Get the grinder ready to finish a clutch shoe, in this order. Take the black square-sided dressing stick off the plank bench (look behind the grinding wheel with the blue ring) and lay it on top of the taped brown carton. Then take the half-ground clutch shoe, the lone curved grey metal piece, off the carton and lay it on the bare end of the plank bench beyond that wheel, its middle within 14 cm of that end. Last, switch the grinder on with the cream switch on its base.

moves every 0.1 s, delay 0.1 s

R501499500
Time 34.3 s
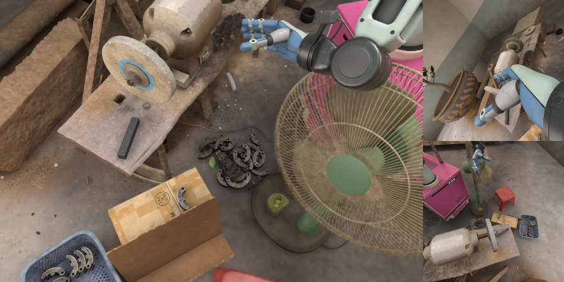C560 R521612375401512507510532594081t513490603i518589604m503590605r489590602l476588586e611531409

R495501499501499499500
R485505496503498498500
R474511492505497495500
R467516490507496492500
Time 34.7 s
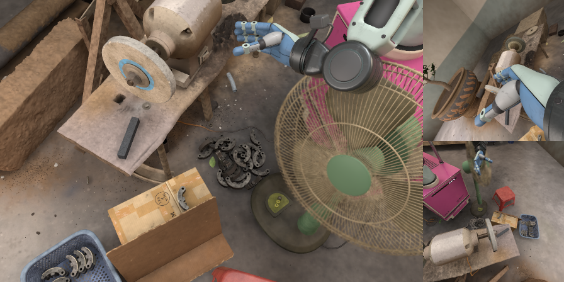C560 R516614373401515505509529595081t513490603i518589604m503590605r489590602l476588586e609533407

R464520491509494490500
R465521493511493490500
R467522495512493489500
R471522497511493488500
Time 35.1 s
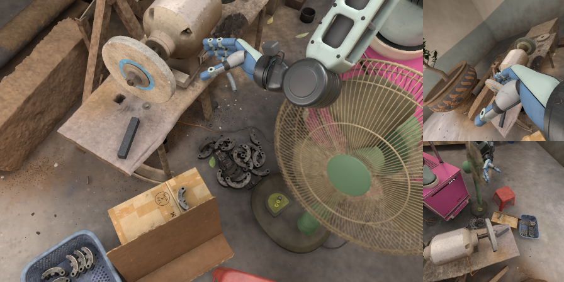C560 R501624369404529500504513599081t513490603i518589604m503590605r489590602l476588586e598540402

R473523500511493488500
R476522501512493489500
R477522502512493489500
R479522502511493488500t500501500i500499500m500499500r500499500l500499500
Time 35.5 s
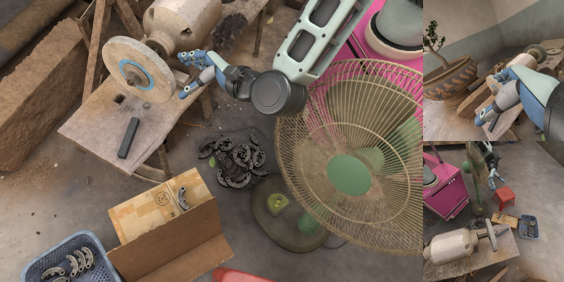C560 R489635368411546497494495600081t513490603i518589604m503590605r489590602l476588586e589547399

R480522503511493488500t500509501i500491501m500491500r500491500l500493504
R481522504512492488500t500511501i500487501m500488500r500488500l500492504
R482521504512493488500t500513501i500487501m500488500r500488500
R483522505511493488500t500506500i500495500m500495500r500495500l501493503
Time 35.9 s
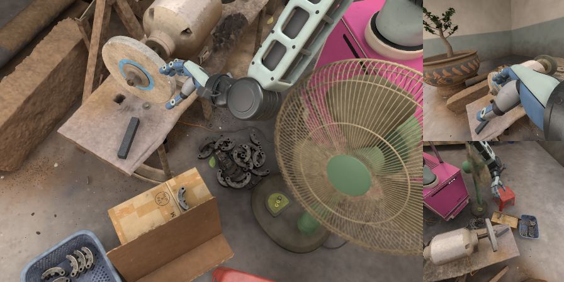C560 R480646370421562498481479596068t513499604i518578605m503580605r490580602l476581589e581554398

R484522504511493489500t500505500i500497500m500495500r500495500l500497501
R484521505512493489500t500505500i500498500m500498500r500497500l500496501
R484522506512493488500t501515500i500492500m500495500
R485523506512493488500t500504500i500498500m500499500
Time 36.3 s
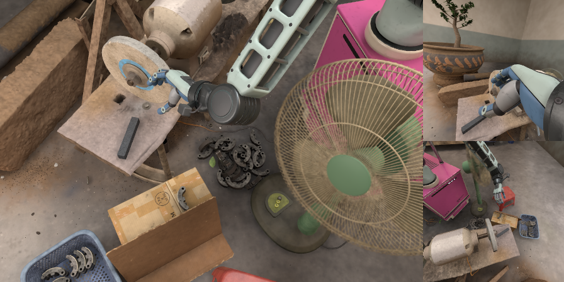C560 R472656372433575503466466588056t513506605i518573606m503575605r490574602l477574592e574561397

R485522506512492488500t500497500i500501500
R485522506511492488500
R486523506511493488500
R486523506512493488500
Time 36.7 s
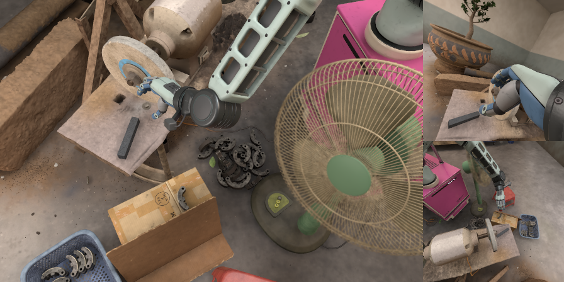C560 R466668374448584511450459576054t513506605i518573606m503574605r490574602l477573592e567568397

R486523506512493489500
R487524506511493489500
R487525507511493488500
R486525507512493488500
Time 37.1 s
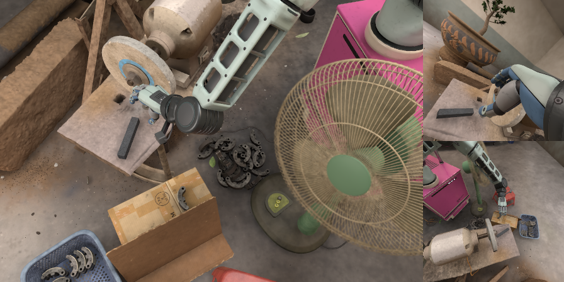C560 R460679377461590522435456562056t513505605i518573606m503574605r490574602l477573592e560577397

R486526507512493489500
R486526507511493489500
R486528509512493488500
R486529509512493488500
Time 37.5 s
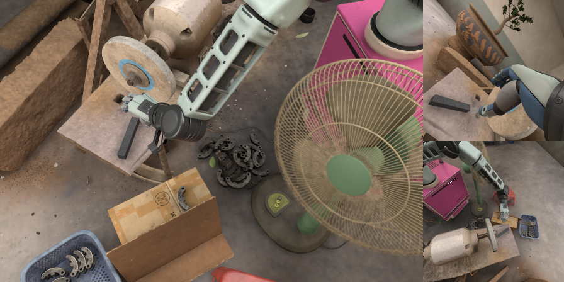C560 R454691381474590536421459546056t513505605i518573606m503574605r490574602l477573592e554589398

R486531509511493488500
R485532510511493489500
R484534511511493489500
R484538512511493489500
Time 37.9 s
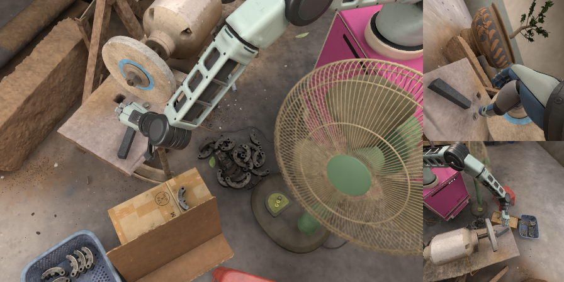C560 R447705385486586550411467531056t513505605i518573606m503574605r490574602l477573592e547604399

R485537512510494490500
R487535511508495492500
R489529509506496494500
R492523506504497496500
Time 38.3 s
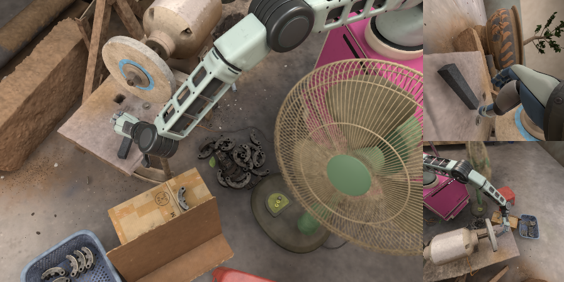C560 R441722391493579561404477519056t513505605i518573606m503574605r490574602l477573592e542624401

R496514504502498498500
hold
R500499500
hold
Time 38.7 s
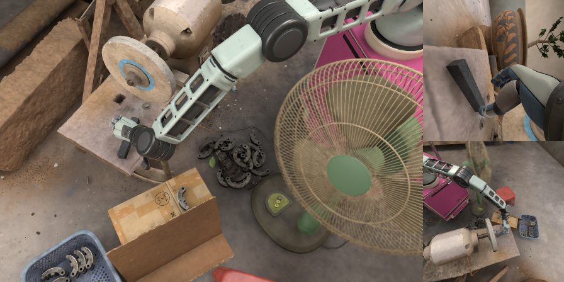C560 R439727392494577563403479516056t513505605i518573606m503574605r490574602l477573592e541633402

hold
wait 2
R501497500
hold
R500497500
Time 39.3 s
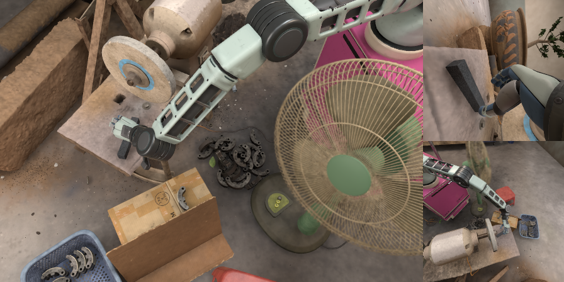C560 R439727392494577563403479516056t513505605i518573606m503574605r490574602l477573592e541632402

hold
hold
R499505500
R497511500t500503500i500497500m500496500r500496500l500499499
R496513500t500504500i500496500m500495500r500495500l500498499
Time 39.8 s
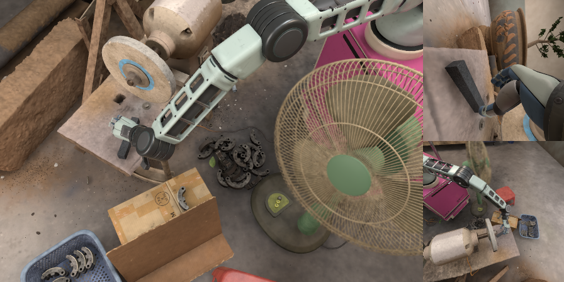C560 R439727392494577563403479516056t513505605i518573606m503574605r490574602l477573592e541634402

R496514500t500504500m500495500r500495500
R498514500501499501500t500504500i500496500m500495500r500495500l499500499
R499512500t500504500i500496500m500496500r500496500l499498499
R499509499500500500500t500504500i500496500
